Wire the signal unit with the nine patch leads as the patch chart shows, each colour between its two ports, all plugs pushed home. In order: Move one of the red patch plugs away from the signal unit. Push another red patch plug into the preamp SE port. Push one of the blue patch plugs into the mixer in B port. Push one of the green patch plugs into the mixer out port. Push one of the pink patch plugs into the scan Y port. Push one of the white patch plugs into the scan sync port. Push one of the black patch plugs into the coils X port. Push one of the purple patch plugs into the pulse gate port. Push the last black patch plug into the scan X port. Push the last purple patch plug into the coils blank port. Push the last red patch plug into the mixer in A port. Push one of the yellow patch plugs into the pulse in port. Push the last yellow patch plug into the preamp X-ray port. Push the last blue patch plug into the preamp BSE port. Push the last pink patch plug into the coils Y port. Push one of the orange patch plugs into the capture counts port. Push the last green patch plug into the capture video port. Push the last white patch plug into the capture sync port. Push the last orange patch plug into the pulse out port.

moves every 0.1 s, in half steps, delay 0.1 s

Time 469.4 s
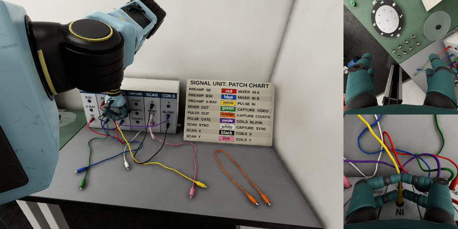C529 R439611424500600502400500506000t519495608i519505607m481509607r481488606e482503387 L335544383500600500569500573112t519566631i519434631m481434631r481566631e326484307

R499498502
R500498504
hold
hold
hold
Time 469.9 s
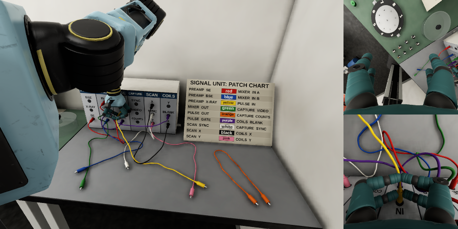C529 R439611425500600502400500506000t519495608i519505607m481509607r481488606e482503387 L335544383500600500569500573112t519566631i519434631m481434631r481566631e326485307

hold
R500500504
R502500507
R500498511
R501498515
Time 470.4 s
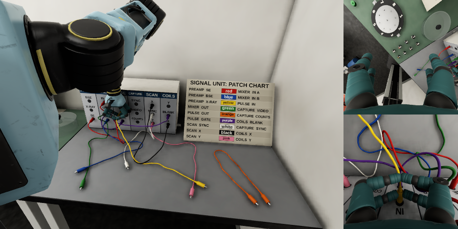C529 R439611425500600502400500506000t519495608i519505607m481509607r481488606e482504387 L335544383500600500569500573112t519566631i519434631m481434631r481566631e326485307

R502498518
R502500518e490504503
R502500518e489502502
hold
hold
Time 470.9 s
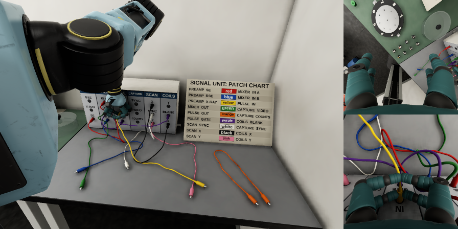C529 R439611427501600502400500507000t519495608i519505607m481509607r481488606e480504388 L335544383500600500569500573112t519566631i519434631m481434631r481566631e326485307

R500498506
R500498500
R500498496
R500498494
hold
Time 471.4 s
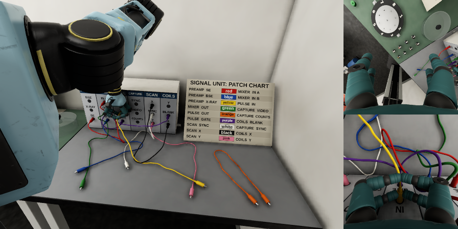C529 R439611426500600502400500507000t519495608i519505607m481509607r481488606e481504388 L335545383500600500569500573112t519566631i519434631m481434631r481566631e326485307

hold
hold
R500498496
hold
R498498493
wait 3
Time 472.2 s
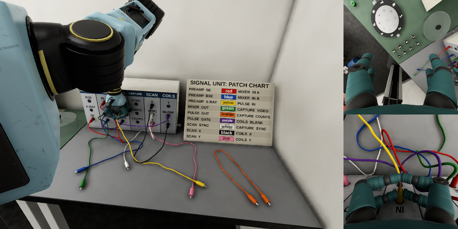C529 R439611426500600502400500506000t519495608i519505607m481509607r481488606e481503387 L335545383500600500569500573112t519566631i519434631m481434631r481566631e326485307

hold
Rt500508493i500487489m500487489r500512492
R500496496t500499497i500498495m500496495r500504497
Rt500488501i500511501m500507501r500495502
Ri500516502m500511502r500491503
Rt500486502i500516502m500512501r500491503
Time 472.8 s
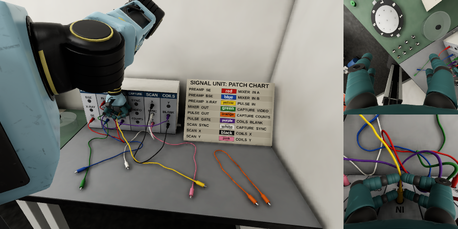C529 R439611426500600502400500507005t519488608i519510607m481513608r481486607e481503387 L335544383500600500569500573112t519566631i519434631m481434631r481566631e326485306

R499494497t500492501i500513501m500507501
R499486497t500496500i500510500r500498500
R498476495i500507501
R498464489
R498458476500504500500i500503501
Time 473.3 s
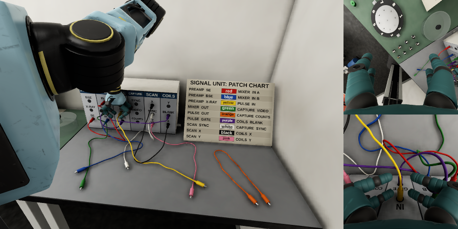C529 R439609426500600502400500506029t519479609i519524608m481521609r481479609e482502387 L335544383500600500569500573112t519566631i519434631m481434631r481566631e326485307

R503458439499514502500i500502501
R512466400497526501500i500501501e542456473
R526476367497538501500i500499501e550456467
R540488353498544499500i500497500
R554496349498548499500i500496499e561472461
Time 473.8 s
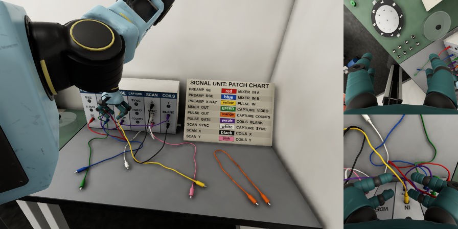C529 R442602410499600502402499521030t519479609i519525610m481521609r481479609e488494382 L335544383500600500569500573112t519566631i519434631m481434631r481566631e326485307

R562504355496548499500e568486461
R562510374496546500500i500498500e564496464
R555514399496542500500
R540516432498530499500
R523514460498520499500
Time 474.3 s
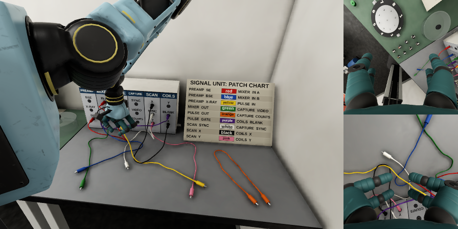C529 R454604383499600501415499552026t519479609i519521609m481521609r481479609e502490374 L335544383500600500569500573112t519566631i519434631m481434631r481566631e326485307

hold
hold
R501500496
hold
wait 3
R500500500
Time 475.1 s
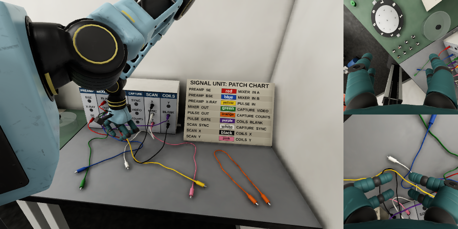C529 R455605381500600500417500556026t519479609i519521609m481521609r481479609e503490374 L335544383500600500569500573112t519566631i519434631m481434631r481566631e326485307

hold
hold
hold
hold
Re532530495
Re563564485
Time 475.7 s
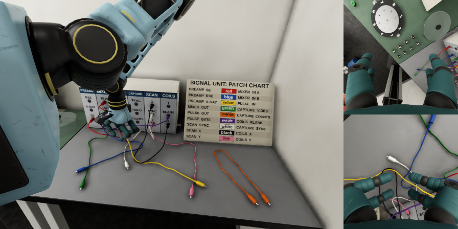C529 R456605382500600500417500556026t519479609i519521609m481521609r481479609e503490374 L335544383500600500569500573112t519566631i519434631m481434631r481566631e326485307

Re586594474
Re585606467
Re574616461
Re560614460
R499498497e545598465
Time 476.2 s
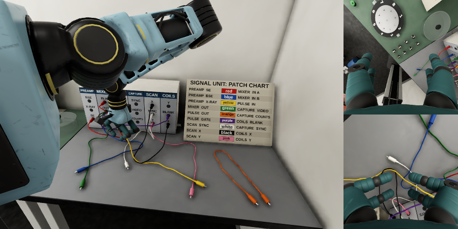C529 R455606382499600500417499556026t519479609i519521609m481521609r481479609e520512367 L335544383500600500569500573112t519566631i519434631m481434631r481566631e326485307

Re528568470
Re516540480
hold
hold
hold
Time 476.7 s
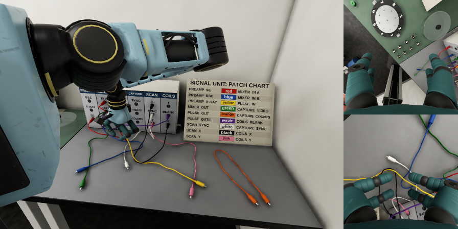C529 R455605382499600500417499556026t519479609i519521609m481521609r481479609e524522363 L335544383500600500569500573112t519566631i519434631m481434631r481566631e326485307

hold
R501498498
R497498501501504503500
R495496509502508507500
R490496515503516514500e517542472
R490496526504522518500
R498496535507530522500
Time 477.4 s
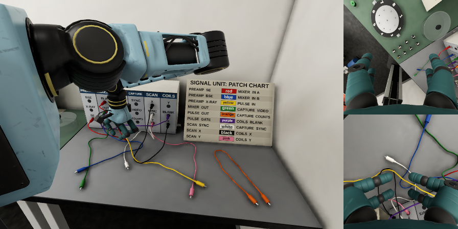C529 R454605383496600501419496559026t519479609i519521609m481521609r481479609e525525361 L335544383500600500569500573112t519566631i519434631m481434631r481566631e326485307

R512496543509540522500
R533500549509550522500e522602399
R559506547507560522500e513602383
R590514540506568519500e501602366
R621524524501576513500e488594353
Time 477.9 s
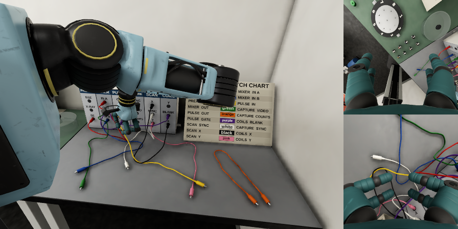C529 R457605393482598508441482579026t519479609i519521609m481521609r481479609e530543344 L335545383500600500569500573112t519566631i519434631m481434631r481566631e326485307

R649536500497582508500e473584343
R671548470491584501500e457570339
R683556438487586495500e444556341
R682560405482584491500e434542350
R673560378478580490500e428528360
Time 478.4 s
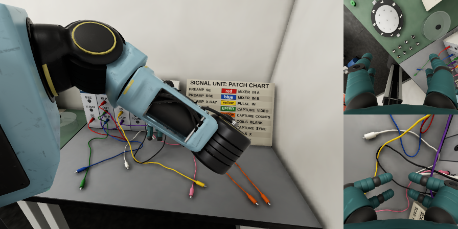C529 R491614391483597516499484599026t519479609i519521609m481521609r481479609e522561306 L335544383500600500569500573112t519566631i519434631m481434631r481566631e326485307

R652554360476572489500e426516377
R627544357476562489500e430506395
R601534367478552490500e439500418
R573524388482540491500e450496439
R547516419486528493500e466496460
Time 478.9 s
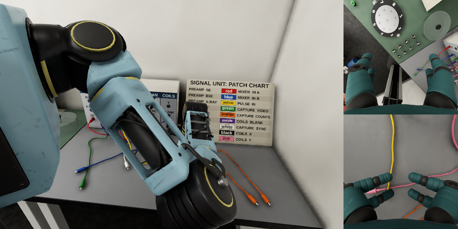C529 R518623367493600507541496591026t519479609i519521609m481521609r481479609e510563287 L335544383500600500569500573112t519566631i519434631m481434631r481566631e326485307

R524508453
hold
R503500492
hold
hold
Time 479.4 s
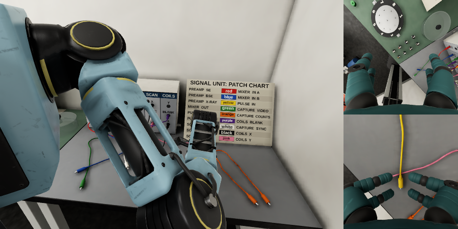C529 R524625356497600502552500586026t519479609i519521609m481521609r481479609e505562282 L335545383500600500569500573112t519566631i519434631m481434631r481566631e326485307

R501510496e493508502
R500522494500498500500e483518505
R500538494e472528507
R500548496e474528507
R500548496
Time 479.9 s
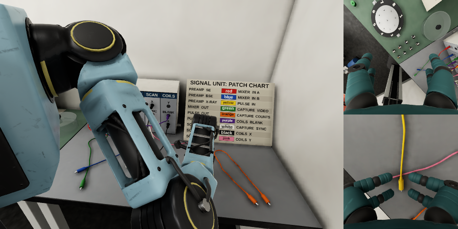C529 R524629356497600501551500586026t519479609i519521609m481521609r481479609e503565282 L335544383500600500569500573112t519566631i519434631m481434631r481566631e326485307

R501542498
R501530498
R501520498
hold
R499504497
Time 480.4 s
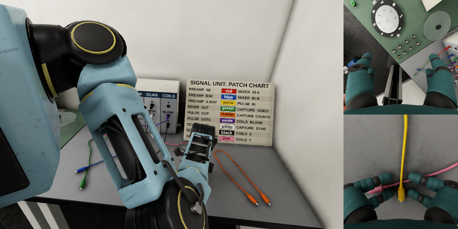C529 R524636356497600501551500586026t519479609i519521609m481521609r481479609e501568284 L335544383500600500569500573112t519566631i519434631m481434631r481566631e326485307

hold
Rm500500501
Rr500500501
Rm500499501
Rt500505501i500495500m500495501r500504501
R499504497
Rt500505500i500495500m500495500r500505500
R500506500t500506500i500495500m500495501r500505501
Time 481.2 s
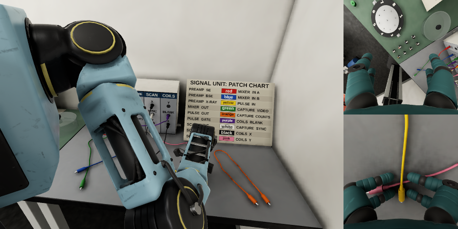C529 R524637355497600501551500586019t519482610i519518609m481518609r481482609e501568284 L335544383500600500569500573112t519566631i519434631m481434631r481566631e326485307

R500506500t500505500i500495500m500496501r500504501
R500508500t500505500i500495500m500496501r500504501
Rt500505500i500495500m500500501r500500501
R501510498t500505500i500495500m500501501r500499501
Rt500505500i500495500
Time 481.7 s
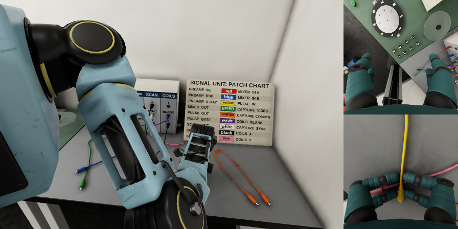C529 R524637355498600501551500586003t519491609i519510609m481513608r481487608e501568284 L335545383500600500569500573112t519566631i519434631m481434631r481566631e326485307

Rt500505500i500495500
Rt500502498i500496497m500497499r500503499
Rt500506495i500489492m500490494r500510494
Rt500510491i500483486m500484488r500516488
Rt500511490i500483485m500484487r500516487
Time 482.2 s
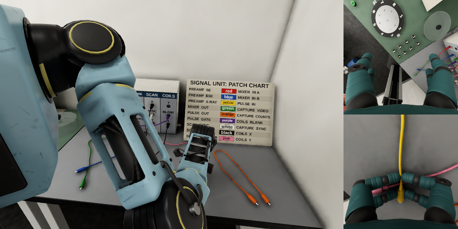C529 R524637355497600502551500586000t519493608i519508608m481512607r481488607e501568284 L335545383500600500569500573112t519566631i519434631m481434631r481566631e326486307

R501504498t500511491m500484488r500515488
R501496498i500484486
R501486498i500486488
R501472498
R499462497
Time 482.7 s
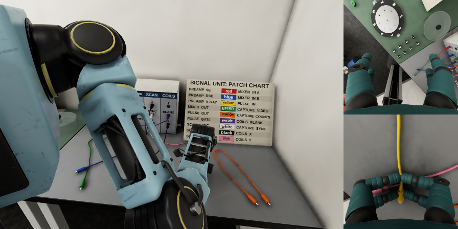C529 R524636356497600501551500586000t519494607i519506607m481511607r481489607e501568283 L335544383500600500569500573112t519566631i519434631m481434631r481566631e326485307

R499458497
R499462497
R501472498
R500482500
hold
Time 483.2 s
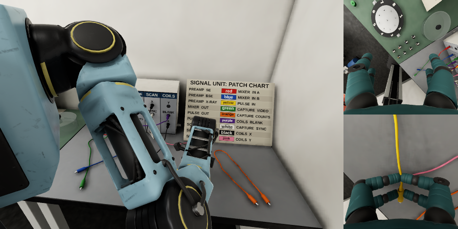C529 R524629355497600502551500586000t519494607i519506607m481511607r481489607e502566282 L335544383500600500569500573112t519566631i519434631m481434631r481566631e326485307

hold
hold
R491492501500492500500e497502501
R479484505500482500500e492508504
R453468517502458501500e495508507
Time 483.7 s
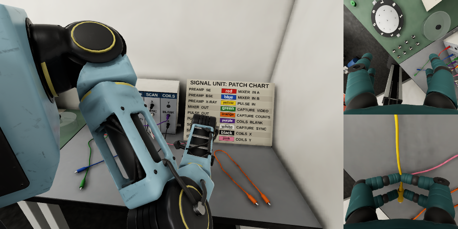C529 R524628356497600501549500587000t519494607i519506607m481511607r481489607e502566282 L335544383500600500569500573112t519566631i519434631m481434631r481566631e326485307

R429458529502434501500e512502513
R404450546502418501500
R390452555500410500500
R376456563500410500500
R369460565500412500500e565502590
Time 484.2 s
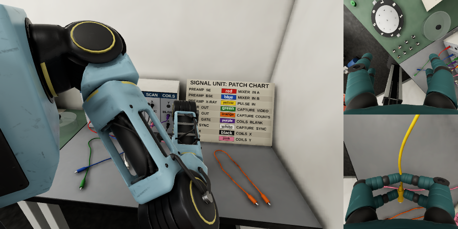C529 R505619365497600500496500600000t519494607i519506607m481511607r481489607e507567289 L335544383500600500569500573112t519566631i519434631m481434631r481566631e326485307

R363462560500414500500e561504606
R357464552499416502500e551508621
R352466543501416503500t500509493e543506637
R349468540501418503500e546488664
R346470535501416503500e536472686
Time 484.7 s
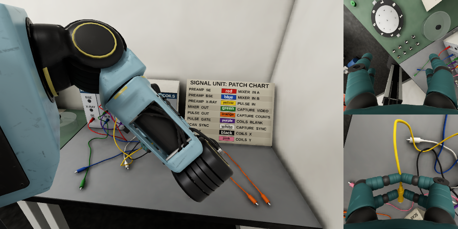C529 R478612376498600499445500584000t519495607i519505607m481511607r481489607e516568307 L335544383500600500569500573112t519566631i519434631m481434631r481566631e326485307

R349472527499416502500e514464699
R353474522500414500500e477474688
R356474521500412500500e443486671
R355472523500414500500e413496653
R351472528499422502500e392496641
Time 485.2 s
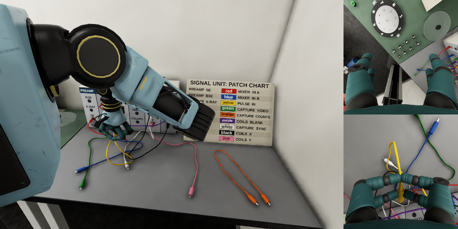C529 R444607382500600498405501531000t519495607i519505607m481511607r481489607e513564352 L335544383500600500569500573112t519566631i519434631m481434631r481566631e326485307

R347472544501444503500e374496626
R346474560501466503500e360490612
R349476580501484503500e353488591
R359480599
R379488619503498503500
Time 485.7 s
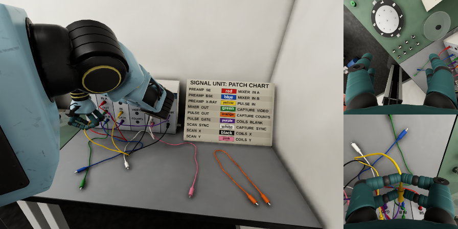C529 R414603395501600498400501505000t519495607i519505607m481511607r481489607e485563374 L335544383500600500569500573112t519566631i519434631m481434631r481566631e326485307

R403498630
R435514629
R461528616506500502500
R483540586
R495542554508500503500
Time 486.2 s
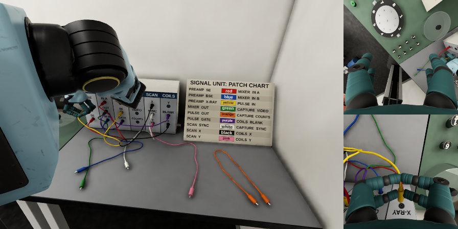C529 R400606420501600498400501505000t519495607i519505607m481511607r481489607e465557380 L335545383500600500569500573112t519566631i519434631m481434631r481566631e326485306

R498534527
R500522511
hold
R501504498
hold
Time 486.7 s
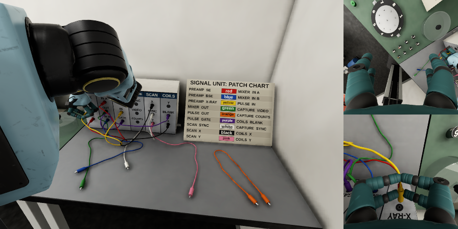C529 R400611424500600500400500505000t519495607i519505607m481511607r481489607e463557380 L335544383500600500569500573112t519566631i519434631m481434631r481566631e326485306

hold
hold
R503498503500504500500
R503500510500506500500
R503500516500506500500
R503500516500506500500
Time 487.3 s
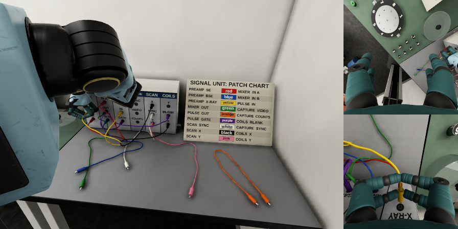C529 R400611425500600500400500507000t519495607i519506607m481511607r481489607e463557380 L335544383500600500569500573112t519566631i519434631m481434631r481566631e326485306

R503498514
R503498510500502500500
hold
Rt500509493r500516488
hold
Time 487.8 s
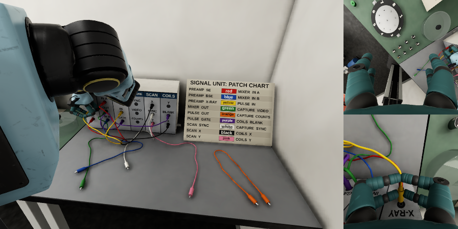C529 R401611427500600500400500509000t519495607i519506607m481511608r481489607e462556380 L335544383500600500569500573112t519566631i519434631m481434631r481566631e326485306

hold
R500498500i500486487
R499498502
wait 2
R500498500
hold
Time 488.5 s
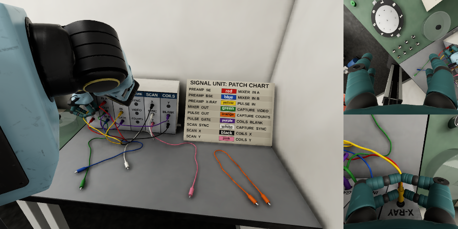C529 R401611428500600500400500509000t519495607i519506607m481511608r481489607e461556380 L335544383500600500569500573112t519566631i519434631m481434631r481566631e326485306

R500498500
R500498500
hold
R502498501
R502498501
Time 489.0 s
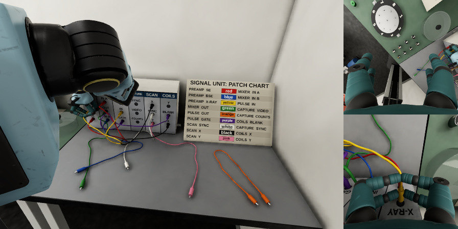C529 R400611429500600500400500509000t519495607i519506607m481511608r481489607e461556380 L335544383500600500569500573112t519566631i519434631m481434631r481566631e326485306

R501498503
R501498503
R501498503
hold
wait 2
R501498503
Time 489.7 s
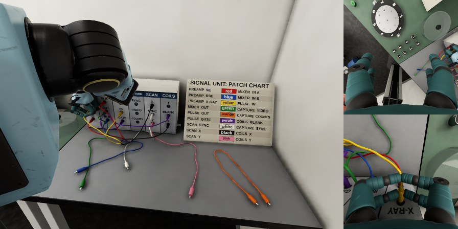C529 R401611429500600500400500509000t519495607i519506607m481511608r481489607e460555381 L335544383500600500569500573112t519566631i519434631m481434631r481566631e326485307

hold
R502498507
R502498511
R503498514
R503500516
R503500516
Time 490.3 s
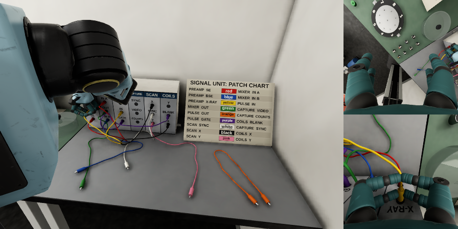C529 R401611430500600500400500509000t519495607i519506607m481511608r481489607e459555381 L335544382500600500569500573112t519566631i519434631m481434631r481566631e326485307

R502500518
R505500517
hold
R503498503
R501498498
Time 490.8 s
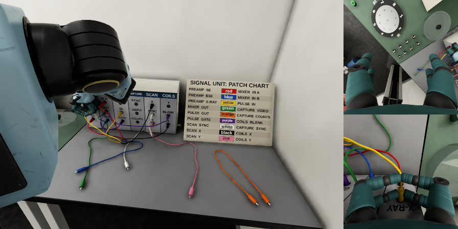C529 R401611431500600501400500509000t519495607i519506607m481511608r481489607e458554381 L335544382500600500569500573112t519566631i519434631m481434631r481566631e326485307

R500498494
R501498492
R501498492
hold
hold
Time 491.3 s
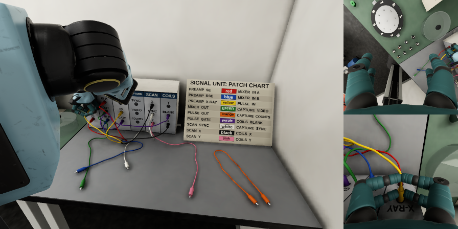C529 R401611431500600500400500509000t519495607i519506607m481511608r481489607e460555381 L335545383500600500569500573112t519566631i519434631m481434631r481566631e326485307

hold
Rt500507494i500488489m500486488r500514489
R501498496t500498498i500498496m500495495r500505495
Rt500489501i500511501m500506500r500494500
Rt500486502i500515502m500510501r500490501
R500496496t500486503i500516503m500510502r500490502
R500494496t500489502i500509502m500506502r500493502
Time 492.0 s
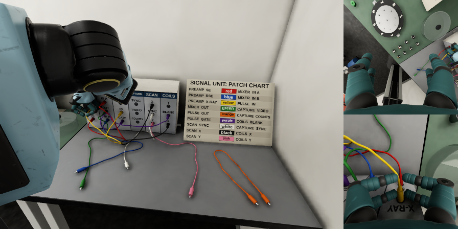C529 R401611431500600500400500509011t519486608i519513608m481516608r481484608e460555381 L335544383500600500568500573112t519566631i519434631m481434631r481566631e326485306

R501486496i500503501m500502501r500498501
R502476494t500499500
R500466487t500503500
R499462474501496498500
R503466446501476498500
